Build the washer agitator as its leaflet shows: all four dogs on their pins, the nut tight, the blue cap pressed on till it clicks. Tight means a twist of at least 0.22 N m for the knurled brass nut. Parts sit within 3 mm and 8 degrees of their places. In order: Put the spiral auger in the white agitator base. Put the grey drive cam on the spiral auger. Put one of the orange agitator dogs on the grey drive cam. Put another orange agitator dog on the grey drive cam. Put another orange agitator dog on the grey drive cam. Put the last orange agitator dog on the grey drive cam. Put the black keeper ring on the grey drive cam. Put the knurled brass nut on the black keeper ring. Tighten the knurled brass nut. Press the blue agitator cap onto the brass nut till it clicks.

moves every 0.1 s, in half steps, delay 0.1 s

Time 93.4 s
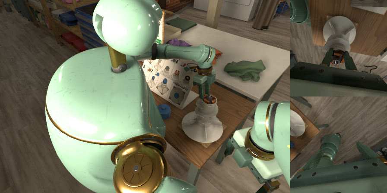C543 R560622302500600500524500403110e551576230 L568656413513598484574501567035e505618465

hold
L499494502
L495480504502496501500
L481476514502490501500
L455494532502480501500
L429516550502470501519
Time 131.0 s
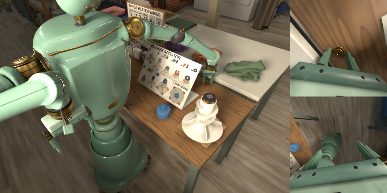C543 R440622334500600500428500430110e373576305 L604709504500600500400500501046e543616503

L500476500
hold
L500496500
hold
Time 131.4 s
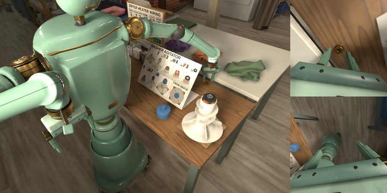C543 R440622334500600500428500430110e373576305 L604705504500600500400500500046e543611506

hold
L499510502
L499522502498500499500
L499528502
L499524502
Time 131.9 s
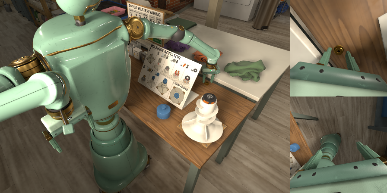C543 R440622334500600500428500430110e373576305 L604708504500600499400500501046e543614504

L500514500
hold
hold
L499500502500500500460
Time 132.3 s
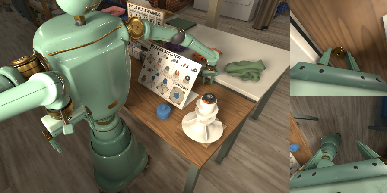C543 R440622334500600500428500430110e373576305 L604711504500600499400500501046e543617502

L499500502500500500460
L500500500500500500460
hold
hold
hold
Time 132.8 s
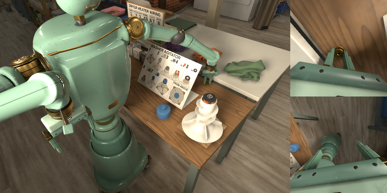C543 R440622334500600500428500430110e373576305 L604711505500600499400500501027e543617502

L500480500500498500500
L499458497500494500500e503454527
L500434484500480500500
L499420465499466502500
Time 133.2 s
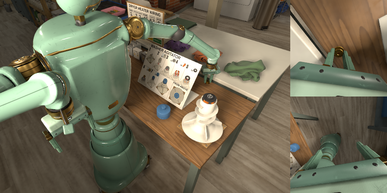C543 R440622334500600500428500430110e373576305 L604706504501600500400501497027e543613505

L494410440501456503500
L492404418499448502500
L487406406499444502500
L484410400499444502500
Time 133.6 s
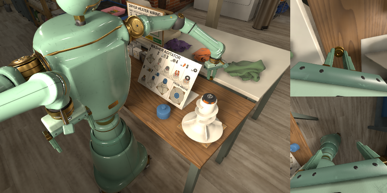C543 R440622334500600500428500430110e373576305 L603687490501600500407501464027e543599511

L479416397499444502500
L474418397499444502500
L469420394501442503500
L466422392501442503500
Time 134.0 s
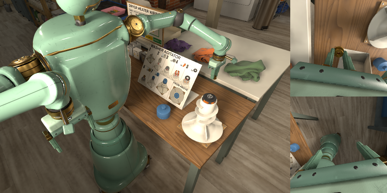C543 R440622334500600500428500430110e373576305 L598670469501600500428500430027e543594512

L461426392499444502500
L457430392499444502500
L453432390499444502500
L451436389500444500500
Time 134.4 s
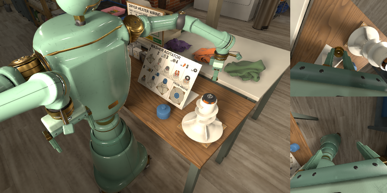C543 R440622334500600500428500430110e373576305 L590656447500600500462500407027e546596506

L447444389500444500500
L447452393499446502500
L449464401499450502500
L457478417500458500500
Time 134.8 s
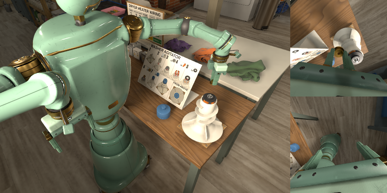C543 R440622334500600500428500430110e373576305 L580645424500600500501500400027e553599493

L466490438500468500500
L476496457499478502500
L487498477499488502500
L495498493
